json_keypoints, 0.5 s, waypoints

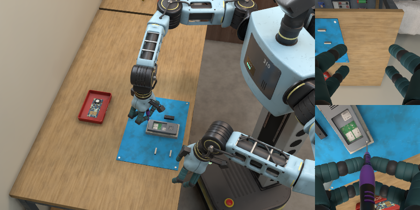R 514 -64 86, 0 -1 -100, 84 55 0, 3, tips 18 -10 107, 19 9 108, -19 5 109, -19 -5 109. L 479 233 178, 31 -17 -94, 49 87 0, 58, tips 19 37 131, 19 -36 131, -19 -37 131, -19 36 131. Base. Camera 707 680 1135, -19 -59 -79, -95 31 0
{"right": {"points": [513.7, -63.4, 206.5, 504.6, -70.4, 86.5, 523.8, -57.9, 86.5], "thumb": [18.3, -9.8, 107.2], "index": [18.6, 9.3, 107.6], "middle": [-18.6, 4.7, 109.1], "ring": [-18.6, -4.6, 109.3]}, "left": {"points": [442.1, 252.8, 290.0, 497.7, 266.5, 177.7, 459.8, 198.7, 177.5], "thumb": [18.6, 37.5, 131.4], "index": [18.6, -36.4, 131.0], "middle": [-18.6, -36.8, 131.1], "ring": [-18.6, 36.5, 131.1]}, "base": [0.0, 0.0, 0.000]}

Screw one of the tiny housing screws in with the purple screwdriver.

{"right": {"points": [515.6, -62.0, 206.3, 508.8, -69.4, 86.3, 523.7, -56.1, 86.3], "thumb": [18.1, 0.2, 99.2], "index": [24.6, -5.8, 94.4], "middle": [-18.6, -12.7, 91.8], "ring": [-18.6, 12.6, 91.9]}, "left": {"points": [441.9, 252.9, 290.0, 497.7, 266.7, 177.7, 459.6, 198.6, 177.5], "thumb": [18.5, 37.1, 131.6], "index": [18.6, -36.8, 131.1], "middle": [-18.6, -37.1, 131.1], "ring": [-18.6, 36.8, 131.1]}}
